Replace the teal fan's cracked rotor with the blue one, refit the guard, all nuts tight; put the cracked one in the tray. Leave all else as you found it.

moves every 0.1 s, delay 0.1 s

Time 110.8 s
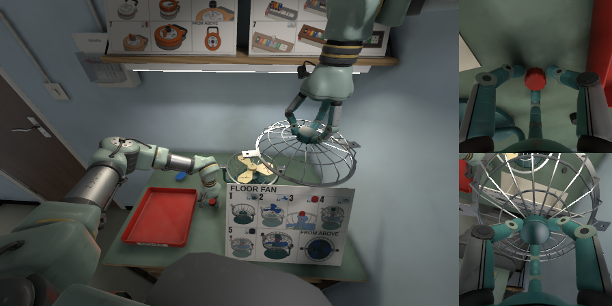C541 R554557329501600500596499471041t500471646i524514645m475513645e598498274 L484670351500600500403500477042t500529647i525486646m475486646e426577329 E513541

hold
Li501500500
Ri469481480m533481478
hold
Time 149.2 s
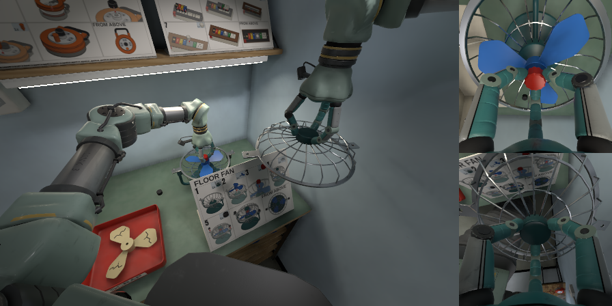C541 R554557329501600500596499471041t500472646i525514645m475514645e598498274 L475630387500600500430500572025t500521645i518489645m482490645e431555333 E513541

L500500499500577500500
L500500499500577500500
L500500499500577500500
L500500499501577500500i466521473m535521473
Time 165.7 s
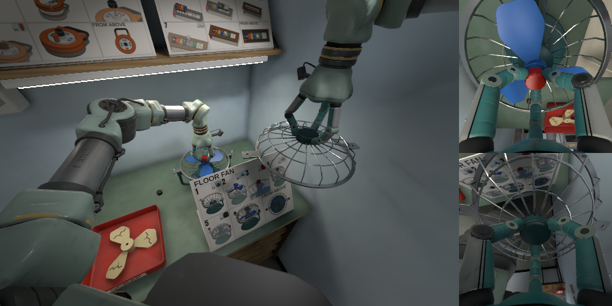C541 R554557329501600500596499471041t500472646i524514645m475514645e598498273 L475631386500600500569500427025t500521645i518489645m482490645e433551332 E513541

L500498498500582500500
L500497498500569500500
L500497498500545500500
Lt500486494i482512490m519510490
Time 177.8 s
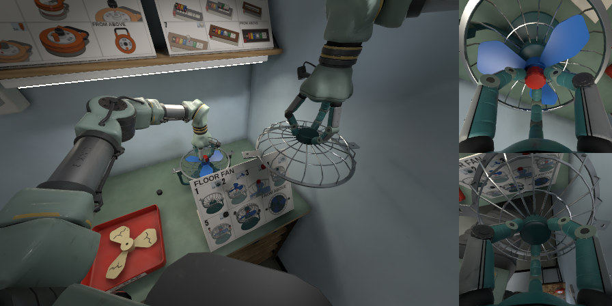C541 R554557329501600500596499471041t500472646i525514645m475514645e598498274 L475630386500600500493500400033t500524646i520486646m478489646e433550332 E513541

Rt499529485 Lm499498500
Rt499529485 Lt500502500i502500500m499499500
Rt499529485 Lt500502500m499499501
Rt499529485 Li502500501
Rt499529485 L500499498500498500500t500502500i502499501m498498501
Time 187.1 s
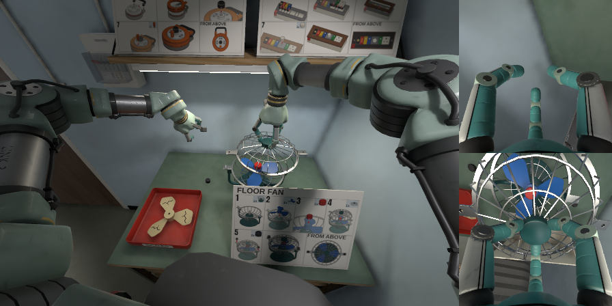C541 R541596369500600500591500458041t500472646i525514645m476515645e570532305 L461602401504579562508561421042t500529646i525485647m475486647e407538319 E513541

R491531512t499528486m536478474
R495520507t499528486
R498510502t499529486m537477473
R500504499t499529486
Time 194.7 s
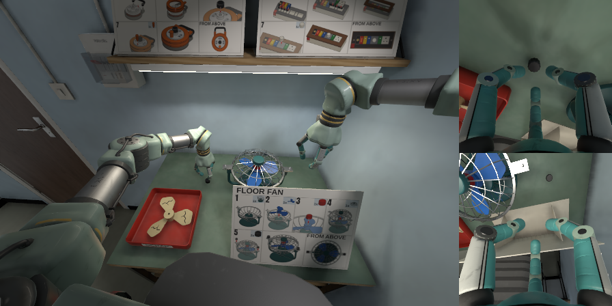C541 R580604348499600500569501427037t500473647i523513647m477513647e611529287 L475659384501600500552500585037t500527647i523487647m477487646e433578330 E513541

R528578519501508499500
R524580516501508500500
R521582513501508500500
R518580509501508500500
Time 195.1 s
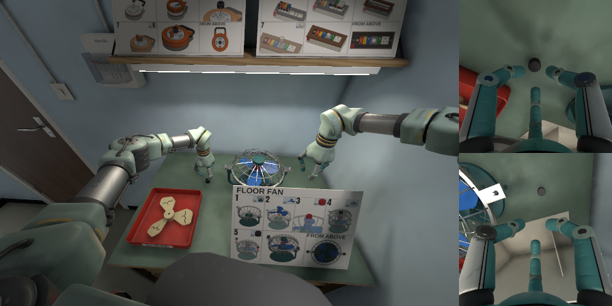C541 R589629355499600499561500421037t500473647i523513647m477513647e610546292 L475659384500600500552500585037t500527647i523487647m477487646e433578331 E513541

R514574505501508499500
R510564502501507499500
R506549500501506500500
R504533499
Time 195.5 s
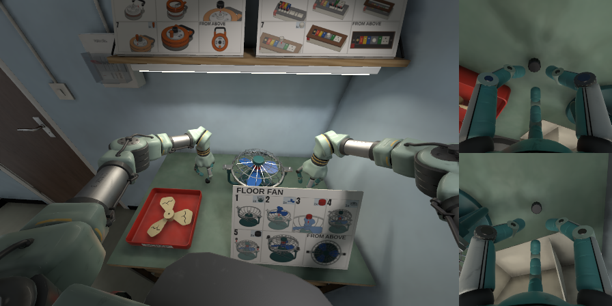C541 R593652357500600500555500416037t500473647i523513647m477513647e608562295 L475659384500600500552500585037t500527647i523487647m477487646e433578330 E513541

R502518498
hold
hold
hold
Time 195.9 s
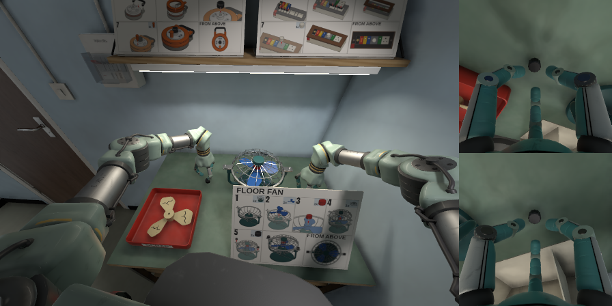C541 R594659357499600500552501415037t500473647i523513647m477513647e607566295 L475659384500600500552500585037t500527647i523487647m477487646e433578331 E513541

hold
hold
hold
R499498499
hold
hold
R499498499
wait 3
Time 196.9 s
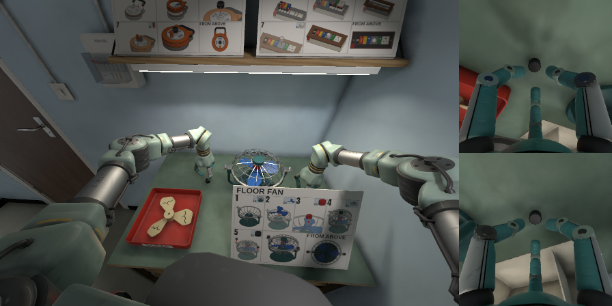C541 R594659358499600500553501415037t500473647i523513647m477513647e607566295 L475659384500600500552500585037t500527647i523487647m477487646e433578331 E513541

R500506499 L499505498
R500513500500500499500 L498512498500500501500
R500520500 L498520498
R500522500 L499523498
R500522499 L500523498
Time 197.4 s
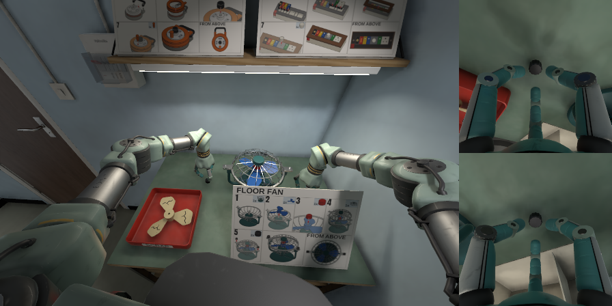C541 R594663358500600500553500415037t500473647i523513647m477513647e605570296 L475663384500600500552500585037t500527647i523487647m477487646e435581330 E513541

R499519498t500505500i496498500m504498500 L500520497t500495500i496502500m503501501
R499513497t500506500m505497500 L500513498t500494500i496503500m503502501
R500507498t500506500i496498500 Lt500494500i495503500m504502500
Rt500505500i496497500m504498500 Lt500496500i496503500m505503500
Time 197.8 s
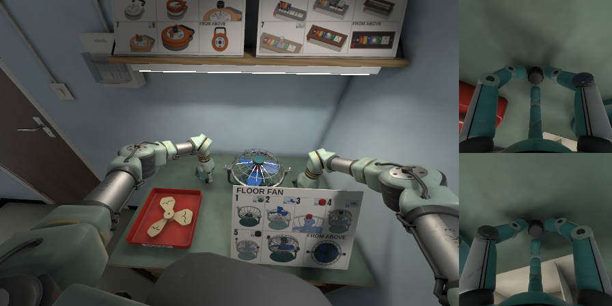C541 R594669358500600500553500415030t500478647i520512647m481511647e603575297 L475669384500600500552500585030t500522647i520488647m479488647e437585330 E513541

R500500498t500510496i488493495m512493495 Lt500490496i488507495m512507495
Rt500502500i497498500m502499500 Lt500499500i498501500m503502500
Rt500505498i495497498m506497498 Lt500495498i494503497m506503497
Rt500509496i490494495m511494494 Lt500490496i488507494m512507494
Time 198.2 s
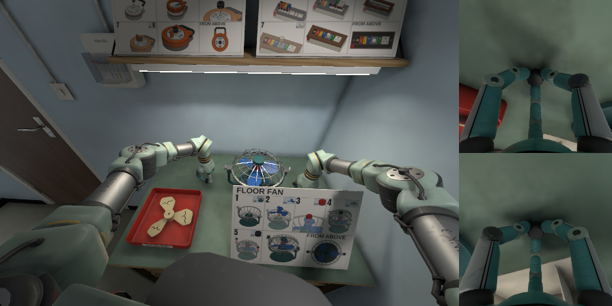C541 R594670358500600500553500415023t500481647i517510647m483510647e603575297 L475670384500600500552500585023t500519647i517491647m483490647e437585330 E513541

Ri489494494 Lt500488494i486508492m514508492
R500497498t500506498i493496497m507496497 Lt500491496i489506494m511506494
R500492498t500505498i494497497m505496497 L500493498t500493496i490505495m509505495
R501484497500498500500t500506498i493497497m507495497 L500486498500498500500t500492497i490506495m510506495
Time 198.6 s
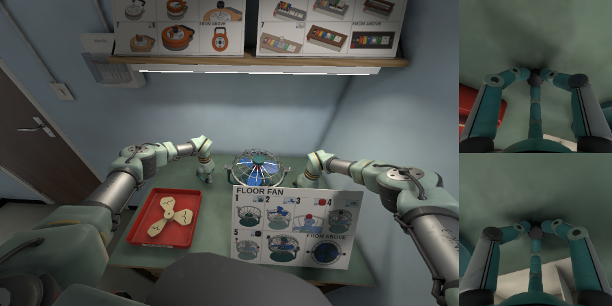C541 R594670358500600500553500415021t500482647i517509646m484510646e603575297 L475670384500600500552500585020t500517646i516491646m484490646e437585330 E513541

R505470495500487500500t500505498i494497497m506496497 L500472498500488500500t500491496i488507494m512507494
R509456494500473500500 L500459498500475500500t500487494i484510491m516510491
R514441497500457500500i495497498m505497498 L501447498500460500500
R516430501500445500500t500504498 L502440497500448500500m516509491
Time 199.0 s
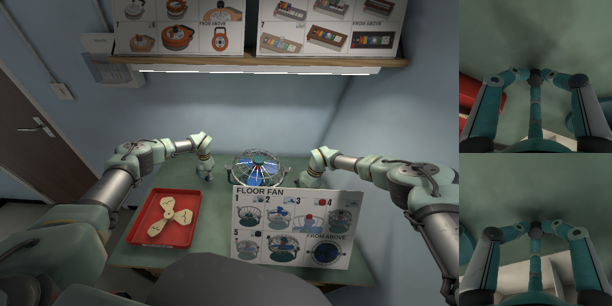C541 R596661357500600500566500425022t500482647i517510646m484509646e608566295 L475661384500600500539500592020t500517646i516491646m484491646e433579330 E513541

R514425510500439500500 L503437497500441500500t500488494i485508492m515508492
R510425518499438500500 L504437497500439500500t500489495i486508493m514507493
R501431527499439500500t500505498i494496497m506496497 L506440496500440500500
R493437533500441500500t500507497i492495496m508495496 L507443496500442500500m514508493
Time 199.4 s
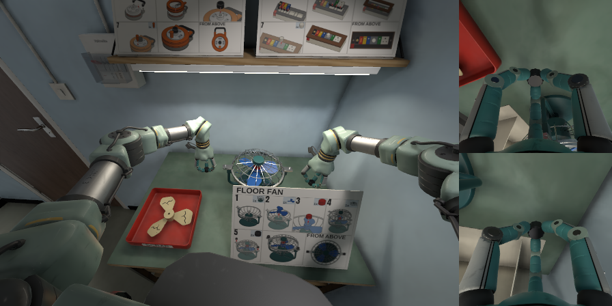C541 R600638362500600500598500479022t500482646i517510646m484510646e607553296 L476642384500600500478500597020t500517646i516491646m484490646e429569331 E513541

R477445533500441500500i491495496m509494496 L511444495500442500500
R459453528500439500500t500508497 L517443493500440500500
R445466516500436500500i490495495m510494495 L527448490500438500500
R440481502500435500500 L538458485500436500500
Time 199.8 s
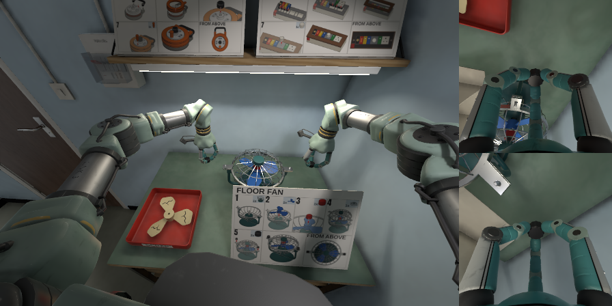C541 R593621372500600500590500543021t500482646i516510646m484509646e594549302 L480625382500600500423500564020t500517646i516491646m484491646e430561332 E513541

R448494493500439500500t500507497i491495496m509494495 L545474483500435500500
R463503491500447500500t500506497i493496497m508495496 L549492482500434500500
R478505493500461500500i494496497m507496496 L544504484500439500500
R489504495500477500500m507496497 L534510487500449500500
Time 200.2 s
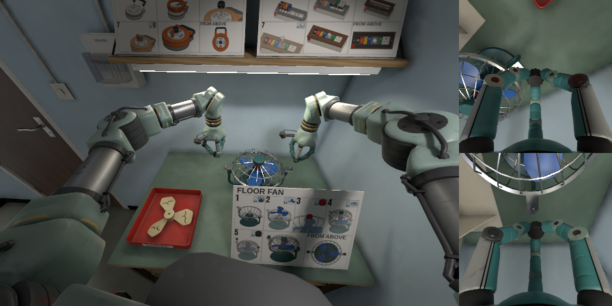C541 R577619372500600500547500588021t500482646i516510646m484509646e590546303 L494617378500600500400500499020t500517646i516491646m484491646e440562334 E513541

Rt500507497i492495496m508495496 L521508492500464500500i487508493m513507494
Rt500510496i488493494m512493494 L510505495500479499500
Rt500511495i487492493m513492493
hold
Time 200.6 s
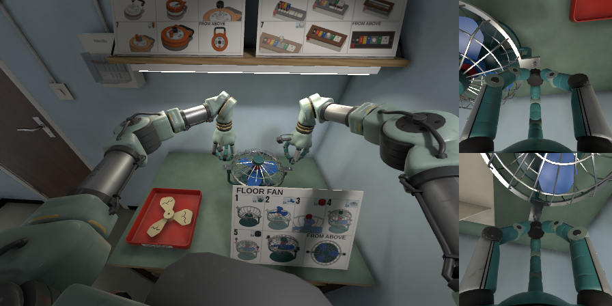C541 R575620371500600500534500594021t500483646i516509646m484509646e590546303 L500620376499600500408499461020t500517646i516491646m484490646e443565334 E513541

Rt500510496i488493494 L500498498500499500500t500490496
hold
Lm512507494
Rt500509496i489494495m511493494 Lt500491496i488507494
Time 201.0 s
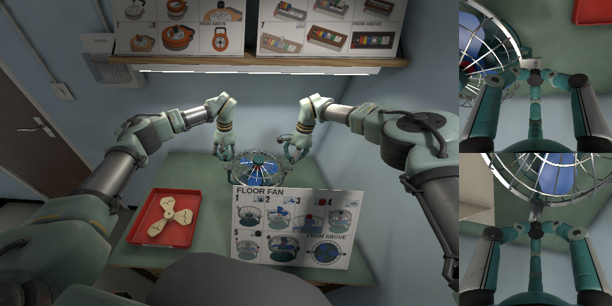C541 R575620371500600500534500594021t500483646i516509646m484509646e590546303 L501620376500600500408500460020t500517646i516491646m484490646e443565334 E513541

Rt500508496i490494495m510493495 L500499498t500492496i489506494m510506495
R500500497i491495496 Li490506495m509505496
Rt500507497m509494496 Lt500493497i491505496
Rm510494495 Li490506495
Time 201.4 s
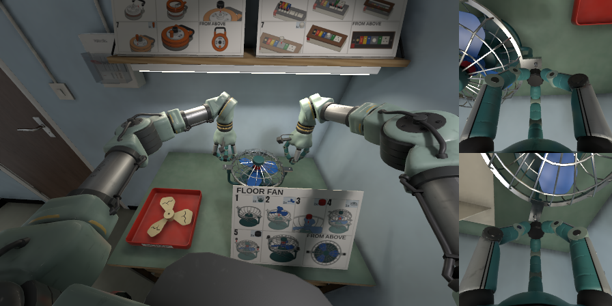C541 R575620371500600500534500594021t500482646i516509646m484509646e590546303 L501620375500600500408500460021t500518646i516491646m483490646e443565334 E513541

Rt500509496i489494495m511493494 Lt500491496i489507494m511506494
Lm511506495
Ri490494495 Lm510506495
Rm511494495
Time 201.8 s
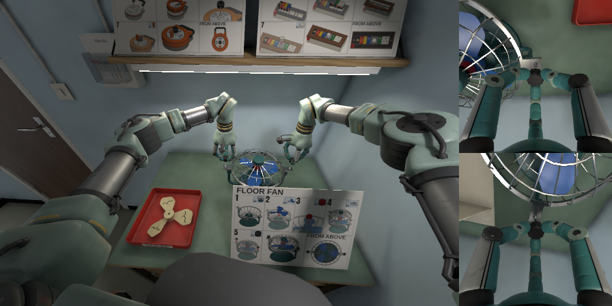C541 R575621371500600500534500594021t500482646i516509646m484509646e590546303 L501620375500600500408500460020t500518646i516491646m484491646e443565334 E513541

R500499497 L500499498
R499503497 L500503498
R499508496 L499508498
R499513497501500501500 L499513498
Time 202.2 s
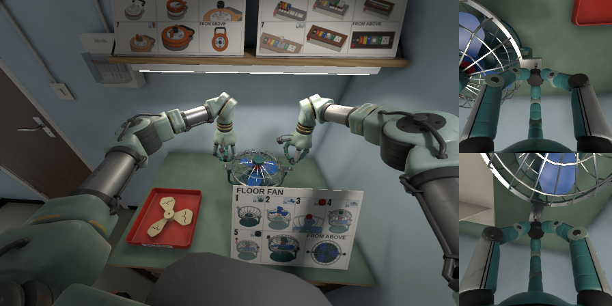C541 R575622371500600500534500594021t500482646i516509646m484509646e590547303 L501621375500600500408500460020t500518646i516491646m483491646e443566334 E513541

R499515497 L499515498
R500514498 L500515498
R500512497 L500512498
R500510497 L500510498
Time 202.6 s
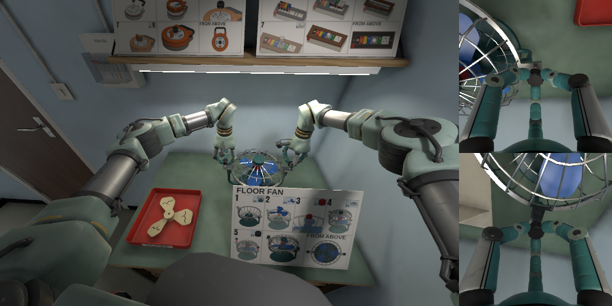C541 R575627371499600500534500594021t500482646i516509646m484509646e591550303 L500626375500600500408500460020t500518646i516491646m483491646e443569334 E513541

R500508497 L500508498
R499505497
L500502499
hold
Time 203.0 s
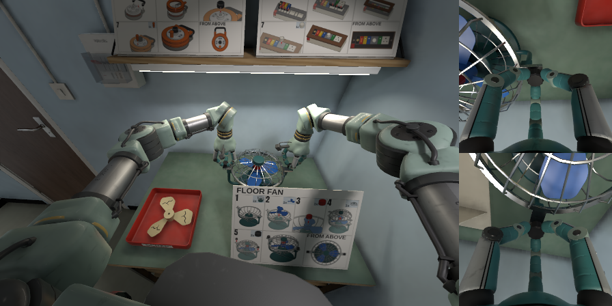C541 R575629371499600500534500594021t500482646i516509646m484509646e591551303 L500629375500600500408500460020t500518646i516491646m483491646e443570333 E513541

hold
hold
R500499498
hold
hold
L499499499
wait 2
R500501497 L500502498
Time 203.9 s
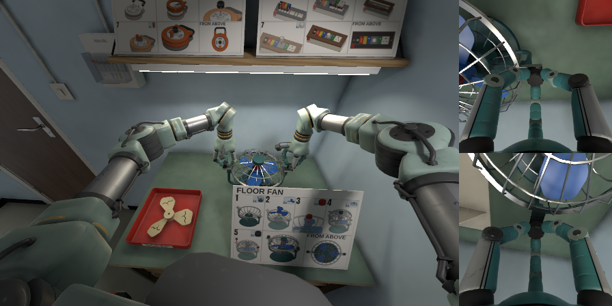C541 R575629371499600500534500594021t500482646i516509646m484509646e591551303 L500629376500600500408500460020t500518646i516491646m483491646e443570333 E513541

R500503497 L500504498
R500503497 L500504498
R500502498500503500500t500508496m510493494 L500502499501504500500
R500500498500522500500 L500500499501523500500
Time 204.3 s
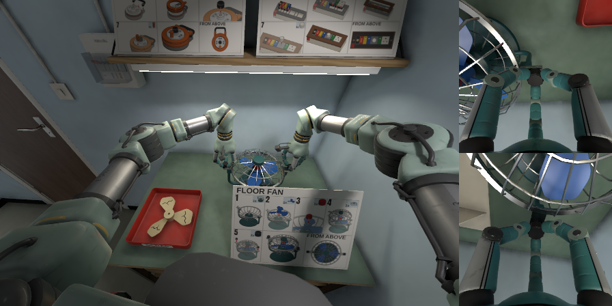C541 R575630371499600500534500594021t500483646i516509646m484510646e591552304 L500630375500600500408500460020t500518646i516491646m483491646e443571333 E513541

R499499498500544500500 L500500499500546500500m511505495
R499499498500562500500t500511495i486493493m513491493e492500503 L500500499500565500500
R500499498500570500500t500513494i483491491m516489491 L500500499500574500500t500490495i488507494m512505494
R500499498500574500500t500514494i482490490m518488490 L500500499500578500500
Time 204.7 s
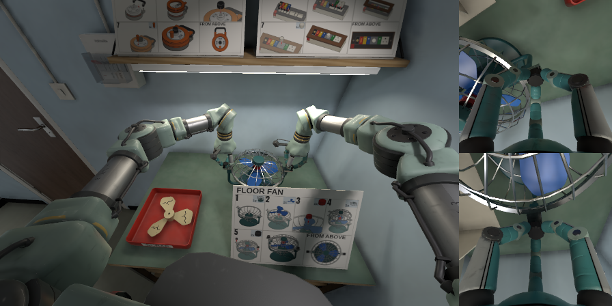C541 R575630371500600500578500562020t500483646i516509646m484509646e590552304 L500630376500600500401500517020t500518646i516491646m484491646e443568334 E513541

R500499498500575500500t500514493 L500500499500579500500t500489495m512506494
R500499498500575500500i482491490m517489490 L500500499500579500500t500487494i485509492m515507493
R500499498500575500500t500513494i484492491m515489491 L500500499500579500500t500486493i483510490m517509491
R500499498500575501500t500512495i485493492m514490492 L500500498500579500500
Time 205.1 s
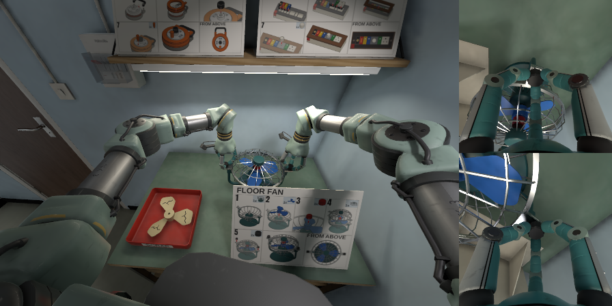C541 R575630371500600500599500486020t500483646i516509646m485509646e590551304 L500630376500600500448500585020t500517646i515491646m484491646e443564334 E513541

R500499497500575501500t500511495m513490492 L500500498500579500500e505494501
R500499497500575500500i486493493m513491493 L500500498500578500500i483511490m518509491
R500499497500575500500t500510495m512491493 L501500498500578500500t500485493i482512489m519510490
R500499497500575500500i487494494m512492494 L500500498500578500500
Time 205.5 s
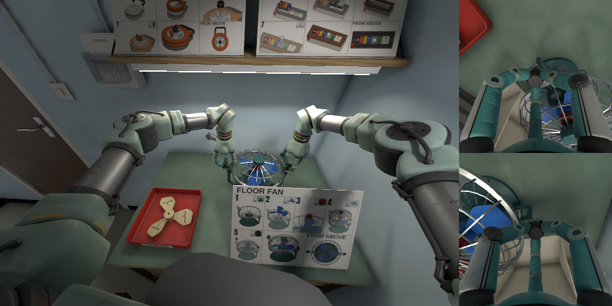C541 R575630371500600500558500418020t500482646i516509646m485509646e590551304 L500630376500600500530500595020t500517646i515491646m484491646e443561334 E513541

R500499497500575500500t500510496m511492494 L500500498500579500500
R500499497500575500500t500511495m512492493 L500500498500579500500
R500499497500575500500t500512495i486494493m513491493 L500500498500579500500
R500499497500575501500 L500500498500579500500t500486493i483511490m518509490
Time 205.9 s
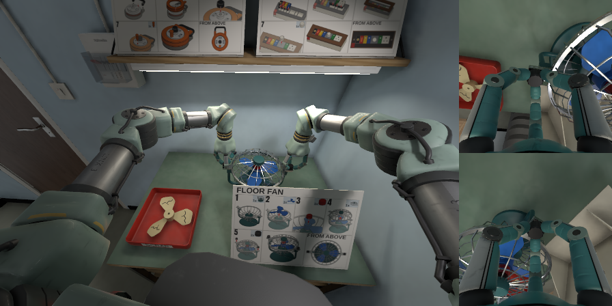C541 R575630371500600501480501402021t500482646i516509646m484509646e590551304 L500630376500600500592500540020t500517646i515491646m484491646e444558334 E513541

R500499497500575501500 L499500498500579500500
R500499497500576501500t500511495i487494494m512492494 L499500498500578500500
R500499497499576500500 L499500498501578500500
R500499497499575500500 L499500498501578500500
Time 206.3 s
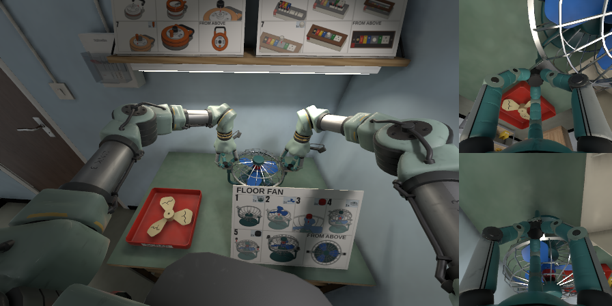C541 R575630371499600501415500448021t500482646i516509646m484508646e590550304 L500630376500600500590500457020t500517646i515491646m484491646e444555334 E513541

R499500497499575500500i489495495m512493494 L499500498500579500500
R499499497500575500500t500510496i490495495 L499500498500579501500
R499499497500572500500t500509496m512494494 L499500499500575500500
R499499497500553500500i491495495m511494494 L499500499500555500500
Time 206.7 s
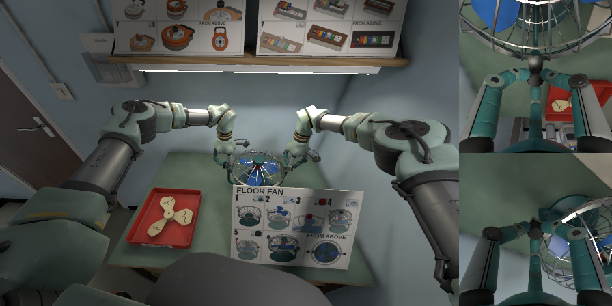C541 R575630371500600500403500526021t500482646i516509646m484509646e590550304 L500630375500600500527500404020t500517646i515491646m484491646e445553334 E513541

Rt500507497i493496497m508495496 L499500499500532500500t500489495i487508493m514507493
Rt500502499i497498499m503498499 L499499499t500496498i495503498m505502498
R499498498t500499500i501500500m499500500 Lt500501500i501500500m499500500
Rt500497500i502501500m498500500 Lt500502500i502499500m498499500
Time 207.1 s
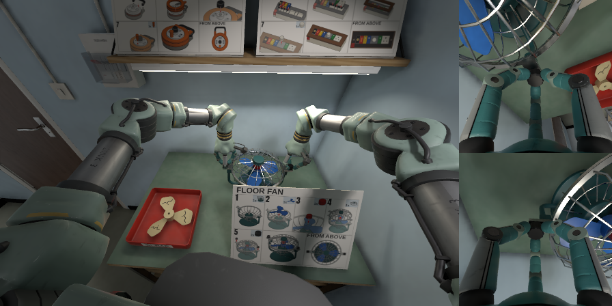C541 R575630371500600500413500550023t500481646i516510646m483510646e589550304 L500630376500600500500500400022t500519646i516491646m483491646e445552334 E513541

Rt500497500i503502500m497501500 Lt500503500i503498500m497498500
Rt500496500i503502500m497502500 Lt500504500i504498500m497498500
Rt500495500i505503500m496503500 Lt500506500i506497500m496497500
Rt500495500i506504501 Li506496501
